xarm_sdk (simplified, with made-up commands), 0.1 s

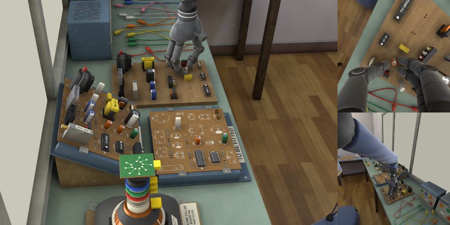R 745 -260 798, -1 0 -100, 69 72 0, 20, tips 0 -22 177, 15 21 178, -15 20 178. Base. Camera 623 946 1591, 11 -76 -64, -99 -16 3
arm.set_servo_cartesian([744.7, -260.4, 797.9, -179.8, -0.2, 136.0])
arm.set_gripper_position(112)
arm.move_thumb(0.0, -21.8, 176.6)
arm.move_index(15.2, 21.3, 178.4)
arm.move_middle(-15.2, 20.2, 177.8)
base.move(0.0, 0.0, 0.0)

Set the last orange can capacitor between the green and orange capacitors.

arm.set_servo_cartesian([744.8, -260.4, 797.8, -179.8, -0.2, 135.9])
arm.set_gripper_position(72)
arm.move_thumb(0.0, -16.8, 176.6)
arm.move_index(15.2, 15.3, 178.4)
arm.move_middle(-15.2, 16.2, 177.8)
